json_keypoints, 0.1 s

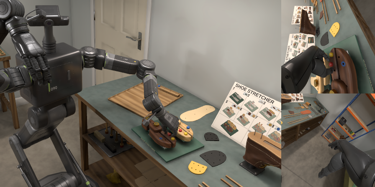R 423 -306 578, 0 0 -100, 100 0 0, 96, tips 15 -12 123, 21 106 124, 4 106 125, -13 107 122, -28 104 102. L 546 330 91, -19 39 -90, -96 -26 9, 15, tips 15 -24 125, 15 -64 125, 6 -44 68, -10 -41 61, -21 -40 55. Base. Camera 1285 -775 1022, -58 67 -47, 73 68 6
{"right": {"points": [423.1, -306.2, 697.8, 364.8, -306.4, 578.0, 480.8, -306.3, 577.7], "thumb": [15.0, -12.0, 123.1], "index": [21.1, 105.7, 124.2], "middle": [4.0, 106.3, 125.3], "ring": [-12.5, 106.7, 121.6], "little": [-28.1, 104.4, 102.2]}, "left": {"points": [568.9, 283.4, 199.0, 529.4, 326.0, 92.6, 563.0, 335.0, 89.4], "thumb": [14.9, -24.1, 124.6], "index": [15.4, -64.4, 124.8], "middle": [6.3, -43.7, 67.7], "ring": [-9.7, -40.8, 60.7], "little": [-21.4, -39.8, 54.8]}, "base": [0.0, 0.0, 0.000]}

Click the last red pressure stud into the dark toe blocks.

{"right": {"points": [423.1, -306.1, 697.9, 364.8, -306.2, 578.1, 480.8, -306.1, 577.8]}, "left": {"points": [569.0, 283.3, 200.9, 529.2, 325.9, 94.5, 563.2, 334.9, 91.3], "thumb": [14.8, -24.9, 124.7], "index": [15.4, -67.2, 124.9], "middle": [6.3, -43.7, 67.6], "ring": [-9.8, -41.0, 60.6], "little": [-20.9, -40.0, 55.4]}, "base": [0.1, 0.0, 0.001]}
